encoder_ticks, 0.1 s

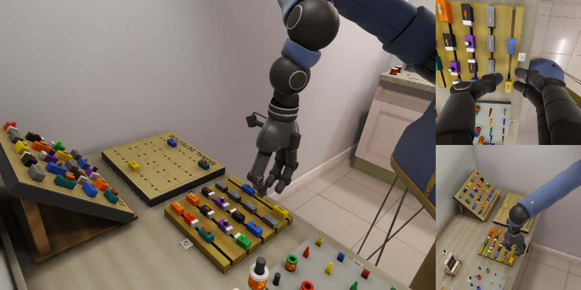R joints 118 11 -109 120 -66 17 -28, 566 96 862, 0 0 -100, -69 -73 0, 21, tips 0 -22 176, 15 21 178, -15 21 178. Torso joints 524. Base. Camera 666 664 1261, 4 -88 -47, -99 -8 7
3386,2170,812,3410,1301,2241,1724,21,0,-22,176,15,21,178,-15,21,178,524,0,0,2048

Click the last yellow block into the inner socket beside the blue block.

3377,2145,827,3424,1309,2231,1768,21,0,-22,176,15,21,178,-15,21,178,525,0,0,2048
